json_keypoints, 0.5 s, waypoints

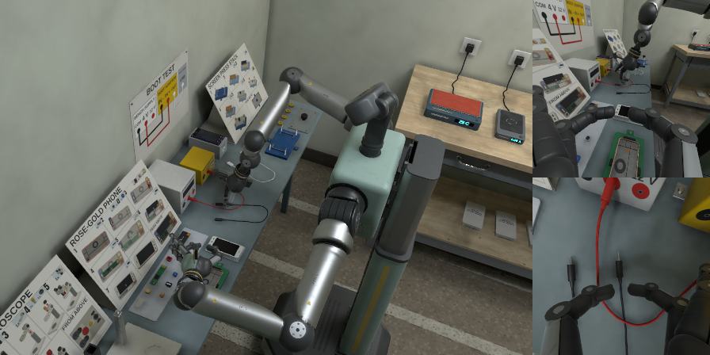R 534 -11 33, 33 13 -94, 40 -91 2, 16, tips 0 -18 129, 23 102 129, 0 16 131, -23 102 129. L 451 344 190, 23 -95 -21, -97 -23 -2, 16, tips 0 18 129, 23 -102 129, 0 -16 131, -23 -102 129. Base. Camera -1 1288 1473, 21 -70 -68, -93 -36 9
{"right": {"points": [494.2, -26.3, 145.4, 526.5, 5.3, 32.8, 541.1, -27.7, 33.5], "thumb": [0.0, -17.9, 128.8], "index": [23.0, 102.4, 129.1], "middle": [0.0, 15.9, 130.6], "ring": [-23.0, 102.2, 129.3]}, "left": {"points": [423.5, 457.7, 215.2, 433.8, 339.5, 189.8, 468.6, 347.9, 190.3], "thumb": [0.0, 18.0, 129.0], "index": [23.0, -102.4, 129.2], "middle": [0.0, -15.5, 130.6], "ring": [-23.0, -102.4, 129.2]}, "base": [0.0, 0.0, 0.000]}

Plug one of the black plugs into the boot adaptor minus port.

{"right": {"points": [495.4, -22.7, 111.4, 528.8, 7.2, -1.4, 541.9, -26.8, -0.6], "thumb": [0.0, -19.1, 129.2], "index": [23.0, 101.9, 129.6], "middle": [0.0, 16.8, 130.6], "ring": [-23.0, 102.4, 129.2]}, "left": {"points": [423.9, 457.5, 215.4, 434.6, 339.4, 189.9, 468.7, 347.6, 190.5], "thumb": [0.0, 18.0, 128.8], "index": [23.0, -102.7, 129.3], "middle": [0.0, -15.8, 130.7], "ring": [-23.0, -102.7, 129.3]}}
